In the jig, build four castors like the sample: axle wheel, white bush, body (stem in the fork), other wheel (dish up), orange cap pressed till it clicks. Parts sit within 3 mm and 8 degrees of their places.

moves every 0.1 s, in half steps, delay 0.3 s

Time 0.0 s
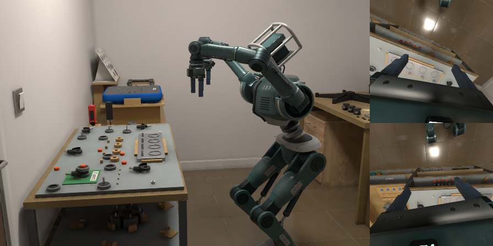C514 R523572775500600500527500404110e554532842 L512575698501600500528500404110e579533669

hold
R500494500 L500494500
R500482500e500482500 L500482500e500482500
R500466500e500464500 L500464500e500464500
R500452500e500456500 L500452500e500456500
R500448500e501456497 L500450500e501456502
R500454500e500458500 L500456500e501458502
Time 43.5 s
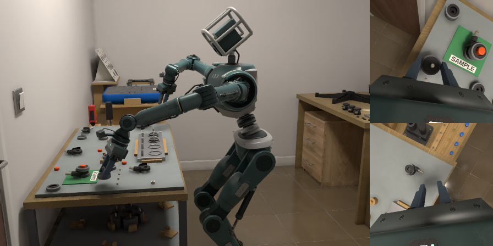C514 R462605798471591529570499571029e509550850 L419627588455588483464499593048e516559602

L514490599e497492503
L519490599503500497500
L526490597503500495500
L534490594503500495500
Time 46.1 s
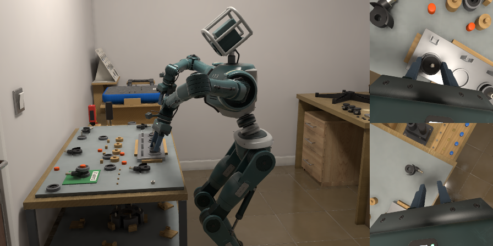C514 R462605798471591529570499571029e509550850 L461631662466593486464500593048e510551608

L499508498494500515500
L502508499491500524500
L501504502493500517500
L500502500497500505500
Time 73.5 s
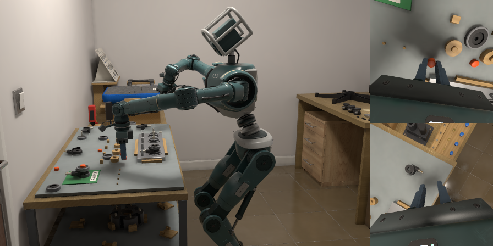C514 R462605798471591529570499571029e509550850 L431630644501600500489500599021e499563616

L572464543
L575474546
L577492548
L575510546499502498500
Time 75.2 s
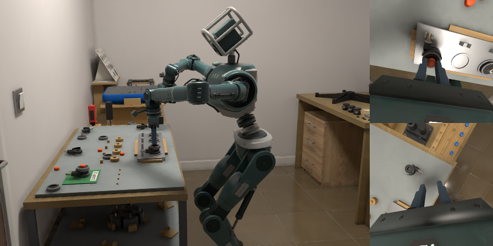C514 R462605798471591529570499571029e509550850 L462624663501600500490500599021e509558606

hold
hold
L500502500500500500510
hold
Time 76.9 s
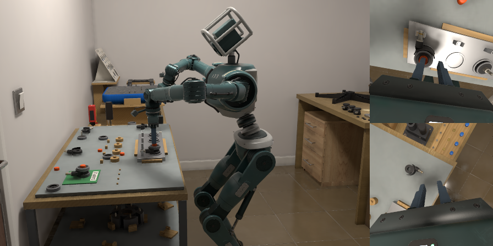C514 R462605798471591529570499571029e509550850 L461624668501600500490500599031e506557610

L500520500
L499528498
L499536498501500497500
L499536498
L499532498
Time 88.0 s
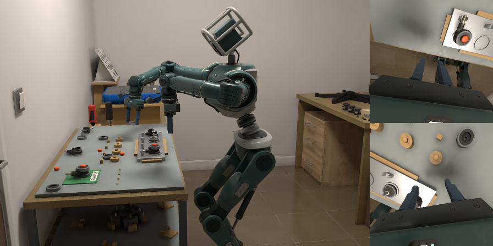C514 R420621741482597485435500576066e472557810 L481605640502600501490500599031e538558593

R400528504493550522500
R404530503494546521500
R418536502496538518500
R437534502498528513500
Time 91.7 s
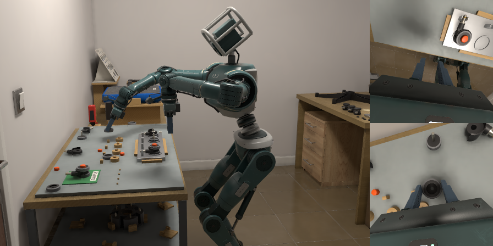C514 R397626743451587496491499600048e469559802 L481605640502600501490500599031e538558593

R595478493e516468528
R595478495
R597478494
R597480492
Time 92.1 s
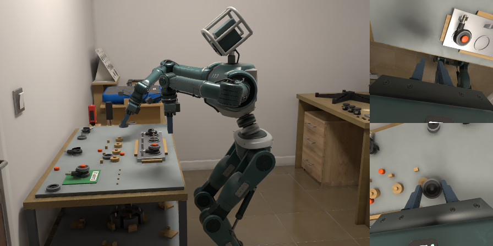C514 R417620741451587496491499600048e473552810 L481605640502600501490500599031e538558593

R595494493
R593508494e501490497
R581524496
R560530496
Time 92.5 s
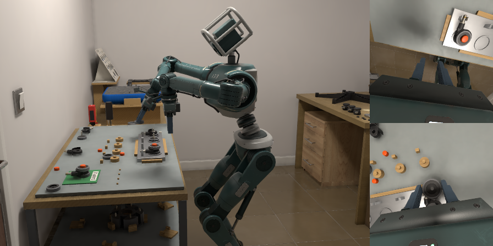C514 R438617740451587496491499600048e475549813 L481605640502600501490500599031e538558593

R533522497
hold
hold
hold
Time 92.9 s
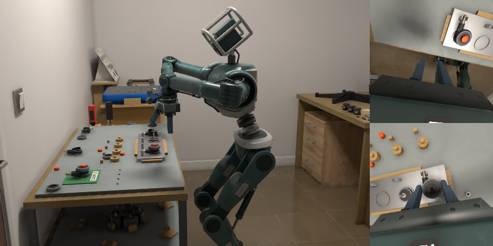C514 R451621739451587496491499600048e474550811 L481605640502600501490500599031e538558593

R499504498
R499510498
R499512498
R500514500
R502522499
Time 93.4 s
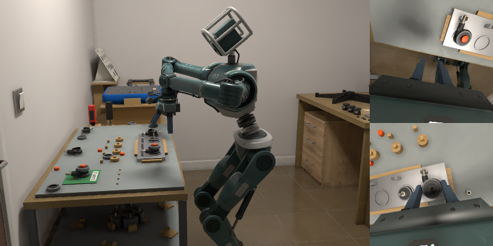C514 R451622739451587496491499600048e474550811 L481605640502600501490500599031e538558593

R500528500
R500518500
hold
hold
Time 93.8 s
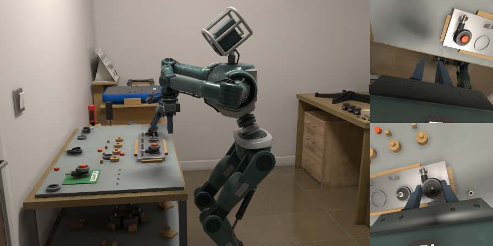C514 R451626738451587496491499600048e473553810 L481605640502600501490500599031e538558593

R500502500500500500516
hold
hold
hold
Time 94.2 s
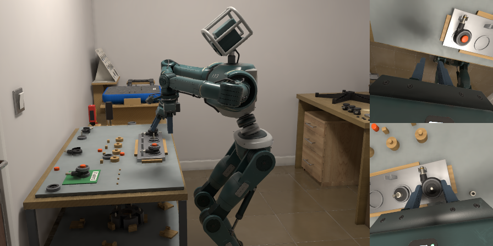C514 R451628738451587496491499600048e473554810 L481605640502600501490500599031e538558593

hold
hold
R494470496500498500474
R485444488500496500500e508462499
R459448467499492503500
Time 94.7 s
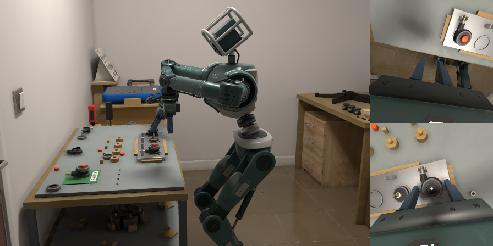C514 R452628738451587496491499600064e472554810 L481605640502600501490500599031e538558593

R435466444498486507500
R421488434499480509500
R418506433498478507500
R415516432496478508500e483520451
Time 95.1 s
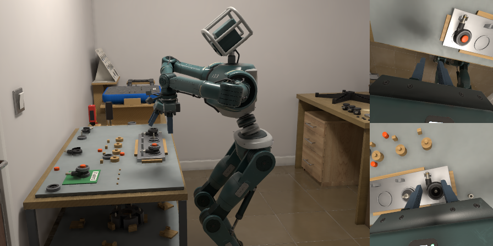C514 R445619733450586493486499599039e472548807 L481605640502600501490500599031e538558593

R417520431497478510500e485522448
R418522433495478510500e485530450
R418524433495478510500e488532445
R420524432495478510500e490536440
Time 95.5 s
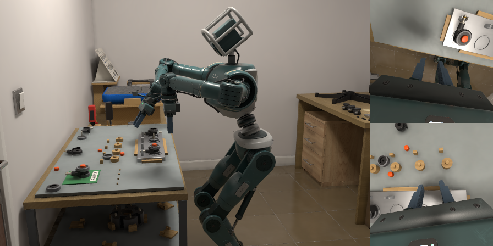C514 R427620719447583484470499596038e469553796 L481605640502600501490500599031e538558593

R420524432496478508500
R420524432494480508500
R423528435494480508500
R435534446496484506500
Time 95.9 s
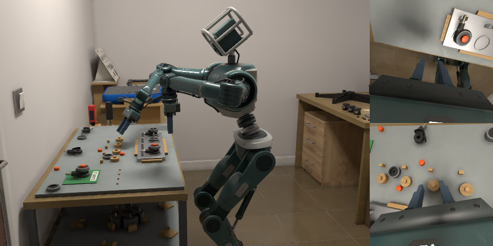C514 R409625704445579473455499589038e467560783 L481605640502600501490500599031e538558593

R450536458497488505500
R471526476
hold
hold
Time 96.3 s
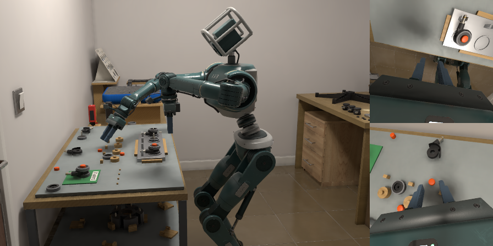C514 R393631692446576464444500583038e468572767 L481605640502600501490500599031e538558593

hold
R498516501
R498530501
R500530500498498501500
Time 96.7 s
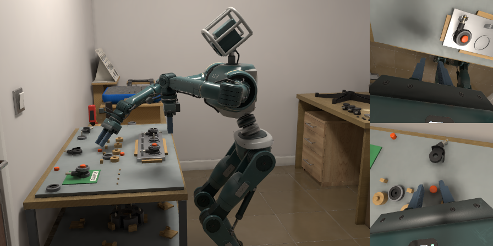C514 R391633690446575463442499582038e469574765 L481605640502600501490500599031e538558593

R500518500
R499510503
R500504500
hold
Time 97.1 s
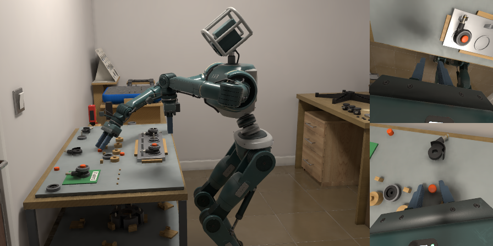C514 R391639690446575462442500581038e469577764 L481605640502600501490500599031e538558593

hold
R500498500502502499500
hold
R502500499
hold
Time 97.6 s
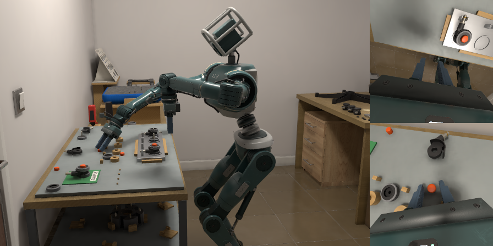C514 R391639690446575462442500581038e469578764 L481605640502600501490500599031e538558593

R500500500
hold
R500500500500500500462
hold
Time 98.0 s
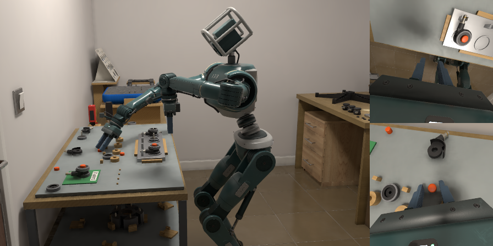C514 R391639690446575463442499582038e469577764 L481605640502600501490500599031e538558593

hold
hold
hold
hold
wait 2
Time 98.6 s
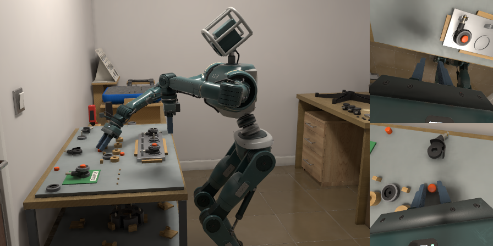C514 R391639690446575463442499582021e469577764 L481605640502600501490500599031e538558593

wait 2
R503470503
R511442507500498500500
R532438527500496500500
R558452546500494500500
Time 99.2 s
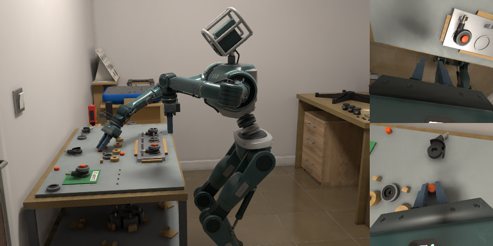C514 R391637690446575463442499582020e469576765 L481605640502600501490500599031e538558593

R573464560500490500500
R581474565500488500500
R585480568499488498500e511462602
R584480567501490497500
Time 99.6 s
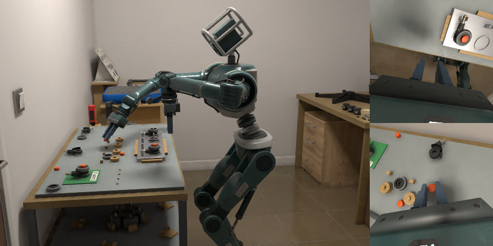C514 R402625699447575460439499579020e466564783 L481605640502600501490499599031e538558593

R586480566501488497500
R586482566500488500500
R585480568500488500500e538478588
R584480567501488497500 Le502496499
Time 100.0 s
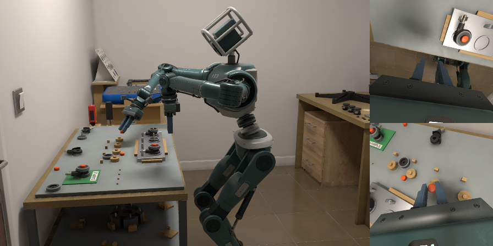C514 R421621713451575456432499574020e470557805 L481605640502600501490499599031e538558593

R584490567501490497500
R584504567500490500500
R573520560500490500500
R558532548501492497500
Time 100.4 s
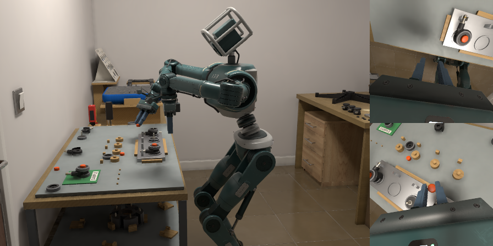C514 R439616728455575452427499568020e479554824 L481605640502600501490499599031e538557593

R535526528
R514512510
R503502501500500500500
hold
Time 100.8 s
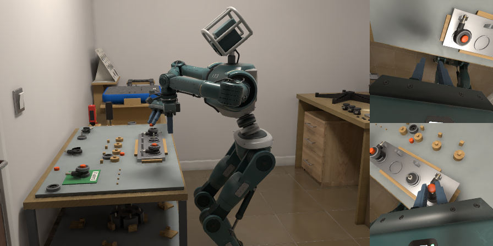C514 R452621738458575450423500564020e488558836 L481605640502600501490500599031e538557593

R500500500
R500504500
R500508500
R500512500
R500512500
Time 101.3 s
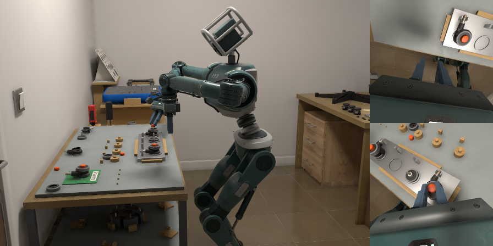C514 R452621738458575450423500564020e488559836 L481605640502600501490500599031e538557593

R499512498
R500512500
R500508500e497496499
Re499496498
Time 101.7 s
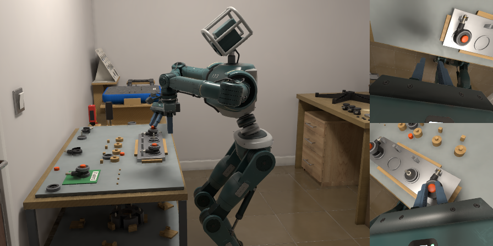C514 R452624738458575450423500564020e488561836 L481605640502600501490500599031e538557593

R500502500500500500500
hold
R500502500500500500511
hold
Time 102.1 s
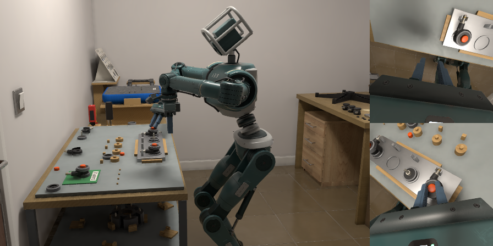C514 R452625738457575449423499564020e488561836 L481605640502600501490500599031e538558593

hold
hold
hold
R500490500
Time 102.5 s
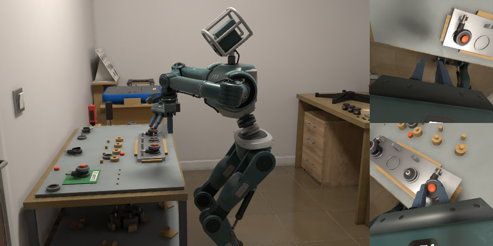C514 R452625738457575449423500564031e488561836 L481605640502600501490500599031e538558593

R498480501
R486482509
R472494518
R474506515
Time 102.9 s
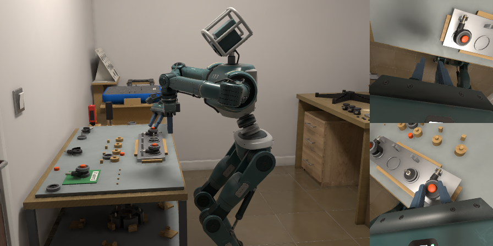C514 R452623738457575449423500564031e488560836 L481605640502600501490500599031e538558593

R489512506
hold
hold
hold
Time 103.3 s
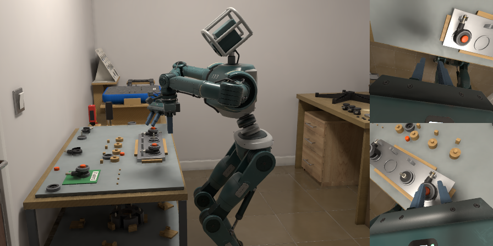C514 R448623740457575449423500564031e489559837 L481605640502600501490500599031e538558593

R499510498
R496516495
R496522495e488502489
R496528493
